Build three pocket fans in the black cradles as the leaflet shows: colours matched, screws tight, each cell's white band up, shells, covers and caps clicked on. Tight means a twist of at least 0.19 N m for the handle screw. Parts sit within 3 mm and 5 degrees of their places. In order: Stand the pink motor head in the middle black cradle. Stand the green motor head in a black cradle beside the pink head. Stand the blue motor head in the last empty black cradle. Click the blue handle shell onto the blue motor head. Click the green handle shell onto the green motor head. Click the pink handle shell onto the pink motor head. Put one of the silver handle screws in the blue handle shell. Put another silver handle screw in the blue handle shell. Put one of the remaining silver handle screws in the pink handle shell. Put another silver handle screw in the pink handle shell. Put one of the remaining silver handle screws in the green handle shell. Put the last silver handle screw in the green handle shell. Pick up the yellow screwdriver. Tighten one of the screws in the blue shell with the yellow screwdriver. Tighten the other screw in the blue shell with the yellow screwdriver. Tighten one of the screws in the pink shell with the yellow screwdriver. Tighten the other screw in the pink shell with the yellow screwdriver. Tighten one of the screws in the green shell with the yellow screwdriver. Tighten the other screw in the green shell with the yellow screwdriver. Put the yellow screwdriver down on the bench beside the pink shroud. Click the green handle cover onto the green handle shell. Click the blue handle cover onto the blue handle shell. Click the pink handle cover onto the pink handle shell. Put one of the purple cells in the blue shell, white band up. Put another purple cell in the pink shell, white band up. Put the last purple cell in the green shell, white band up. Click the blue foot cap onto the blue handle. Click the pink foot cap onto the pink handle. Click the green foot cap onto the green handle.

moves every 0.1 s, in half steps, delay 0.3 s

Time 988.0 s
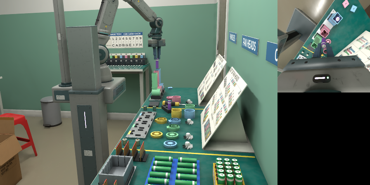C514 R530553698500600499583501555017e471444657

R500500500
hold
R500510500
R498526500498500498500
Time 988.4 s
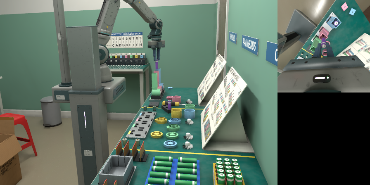C514 R530555700500600500583500555017e472444657

R498544502
R500550502
R500550500
R500546500500500500500
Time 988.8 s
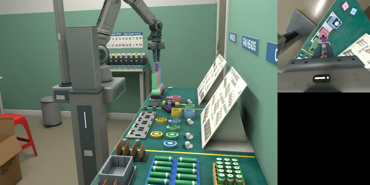C514 R529560700500600499583501555017e475446659

R500540500
R500532500
R500520500
hold
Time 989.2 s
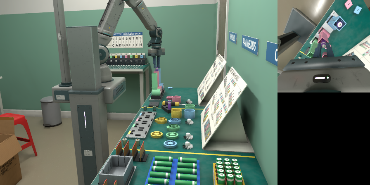C514 R529570700500600498583501555017e481449661

hold
hold
R500500500500500500510
R500500500500500500508
hold
